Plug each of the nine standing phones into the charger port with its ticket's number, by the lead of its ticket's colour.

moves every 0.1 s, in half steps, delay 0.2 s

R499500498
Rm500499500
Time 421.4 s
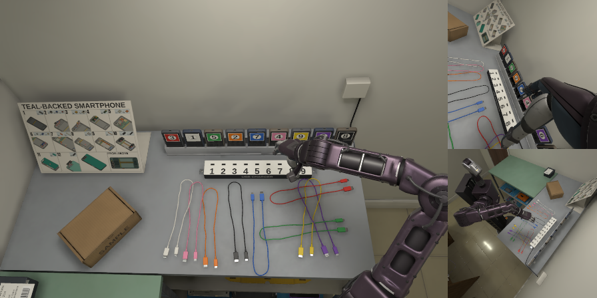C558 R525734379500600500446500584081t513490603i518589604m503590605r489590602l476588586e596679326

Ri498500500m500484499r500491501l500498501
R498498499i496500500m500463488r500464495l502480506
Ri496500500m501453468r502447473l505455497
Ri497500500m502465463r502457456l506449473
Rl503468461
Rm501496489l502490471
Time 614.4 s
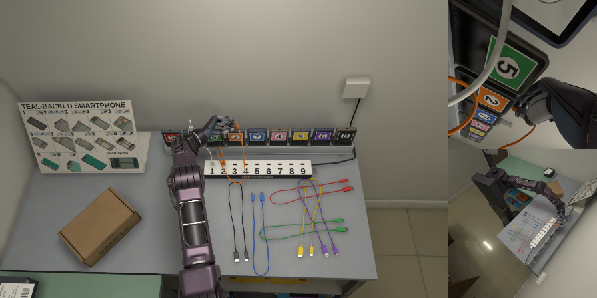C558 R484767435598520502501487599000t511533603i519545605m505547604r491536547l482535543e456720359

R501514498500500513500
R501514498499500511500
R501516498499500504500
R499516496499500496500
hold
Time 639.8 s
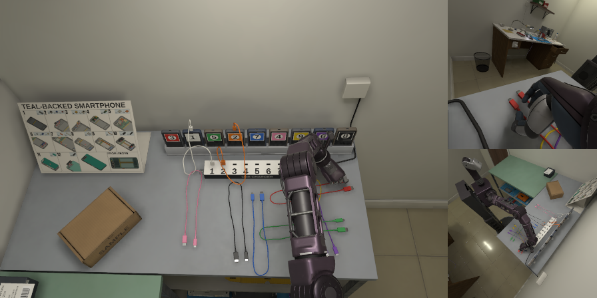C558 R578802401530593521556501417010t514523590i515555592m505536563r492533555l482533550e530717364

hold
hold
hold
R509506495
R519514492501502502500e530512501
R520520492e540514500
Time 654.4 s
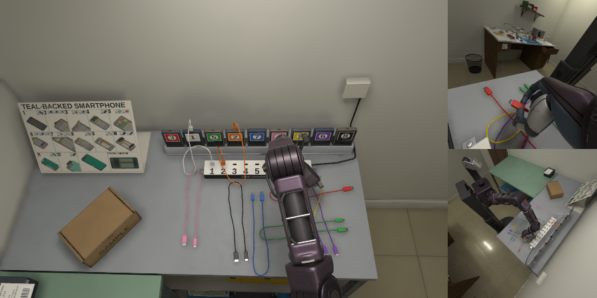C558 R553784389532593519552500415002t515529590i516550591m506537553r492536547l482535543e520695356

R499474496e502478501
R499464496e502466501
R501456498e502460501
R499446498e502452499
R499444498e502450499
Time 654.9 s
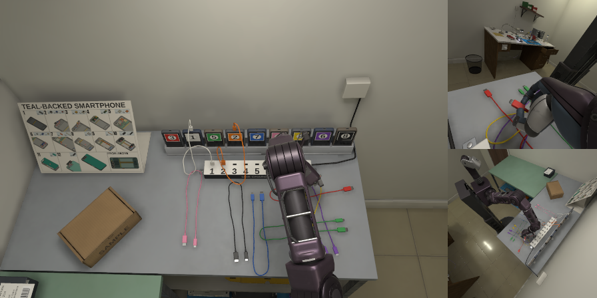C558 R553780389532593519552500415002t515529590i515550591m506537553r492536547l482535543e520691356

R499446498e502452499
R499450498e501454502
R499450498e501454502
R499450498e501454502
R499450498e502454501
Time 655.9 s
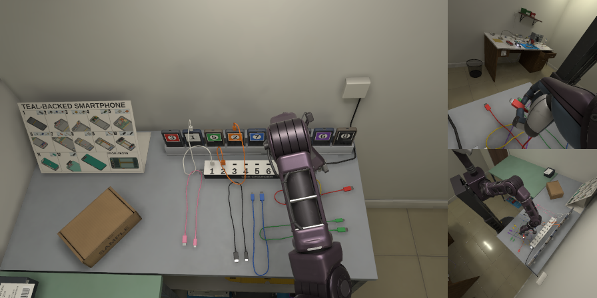C558 R553755389532593519552500415002t515529590i515550591m506537553r492536547l482535543e520667355

R501452496e501456502
R501452498e501456502
R499452498e502456501
R499452498e502456501
R499454498e502458501
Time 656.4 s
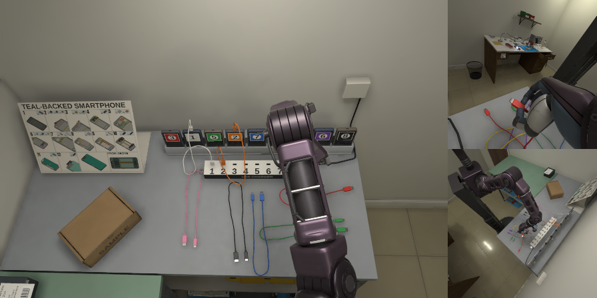C558 R553744389532593519552500415002t515529590i515550591m506537553r492536547l482535543e520655355

R499456498e501460502
R499456498e501460502
R499456496e501458502
R499454496e502458501
R499456496e502460501
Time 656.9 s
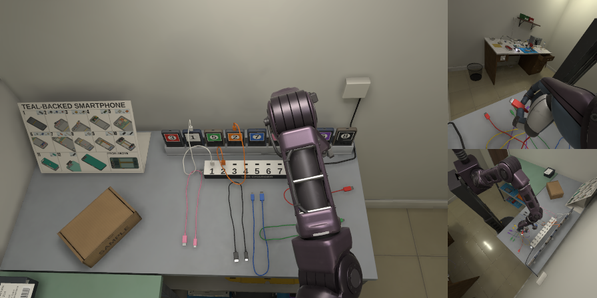C558 R553733389532593519552500415002t515529590i515550591m506537553r492536547l482535543e520644355

R499460498e503464503
R499468498e502470506
R499480498e502480506
hold
hold
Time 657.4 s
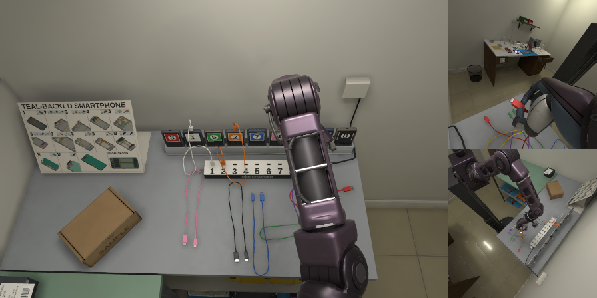C558 R553723389532593519552500415002t515529590i515550591m506537553r492536547l482535543e520634355

hold
hold
hold
R501494498
R505482496
R510466497
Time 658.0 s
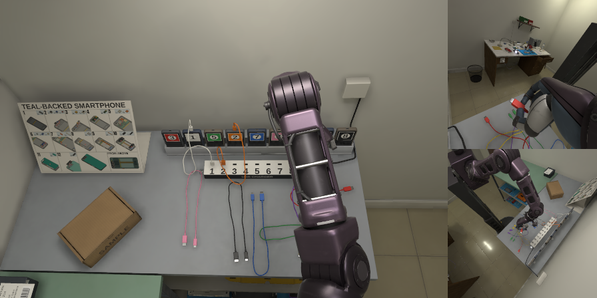C558 R553723389532593519552500415002t515529590i515550591m506537553r492536547l482535543e520633356

R513448496
R518436497
R520430496
R520430496
R518440497
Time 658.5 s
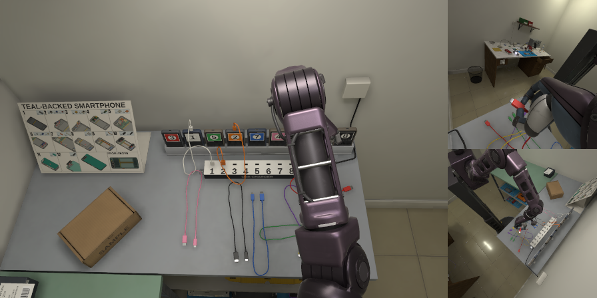C558 R556714389532593519552500415002t515529590i515550591m506537553r492536547l482535543e522627353

R513454496
R508474498
hold
hold
hold
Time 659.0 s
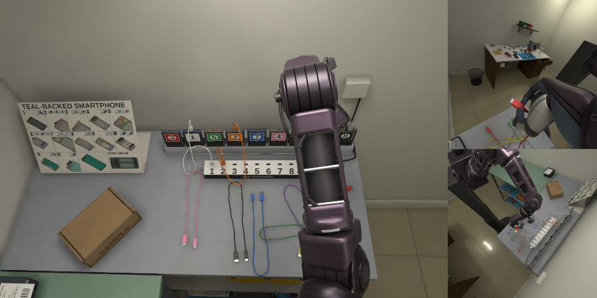C558 R559701388532593519552500415002t515529590i515550591m506537553r492536547l482535543e524619348

hold
hold
hold
hold
hold
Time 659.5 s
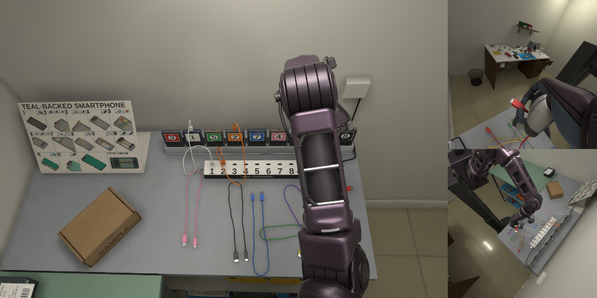C558 R560701389532593519552500415002t515529590i515550591m506537553r492536547l482535543e524619348

hold
R487504498503504503500
R474512496506510506500
R450522494510518512500e491508505
R435528493514524517500
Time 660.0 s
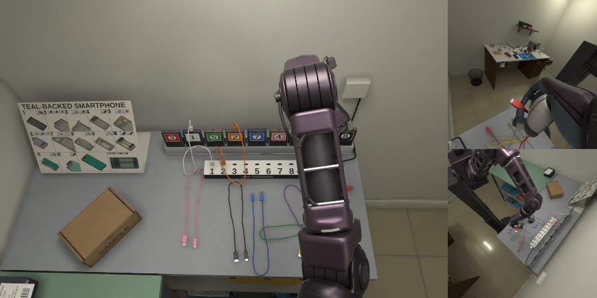C558 R559702389532593519552500414002t515529590i515550591m506537553r492536547l482535543e524619348

R420530491515528521500t500504499i501495497r500500501
R415528488513530521500t500505498i501494496
R410522486511534522500t500506498i501493496
R412516485509534522500t500508497m500501500r500500499
R411510481505536522500t501509496i502492495
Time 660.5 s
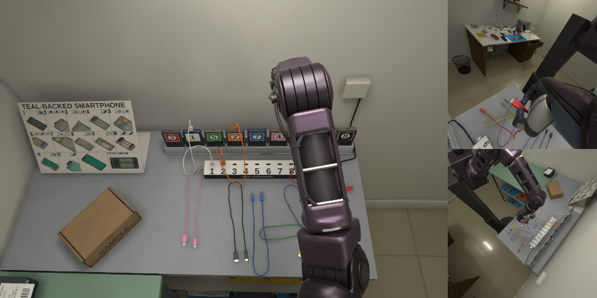C558 R543708388524594524533515407002t515529590i515550591m506537553r492536548l482535543e522620349

R408506480503536522500t501510496i502491495
R407500476500536521500i502490494e514502504
R407492476498536521500e527502506
R410486473494536521500t501510495e530502508
R412478473492536521500e522500504
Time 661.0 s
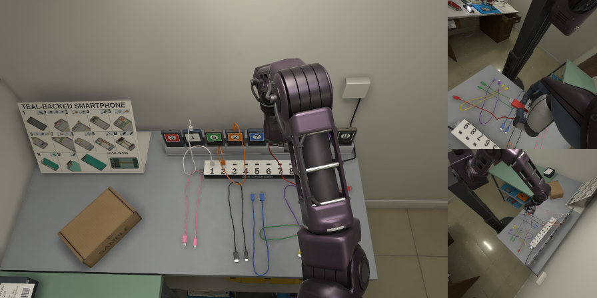C558 R520711384514596522501522403003t515529590i516550591m506538553r492536547l482535543e522620349

R413472470489534520500e525502505
R415468469487534519500e522502504
R417462469484532517500e520502504
R426460470484530517500e523504506
R444466475488522514500e521506506
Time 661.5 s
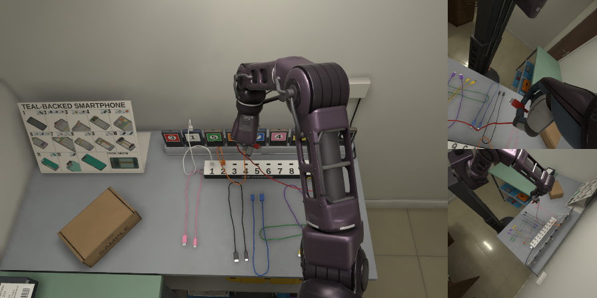C558 R498706377504599512469513406003t515529590i515550591m506538553r492536547l482535543e528620349

R463474482490516509500
R482486489t500507497i501493496
Rt500504498i501495497
R497500497499500502500
R499500498
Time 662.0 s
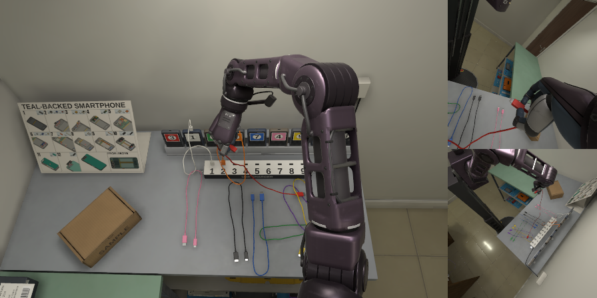C558 R486699372496600503452500412003t515529590i515550591m506538553r492536547l482535543e531620349

hold
hold
hold
hold
R501500498
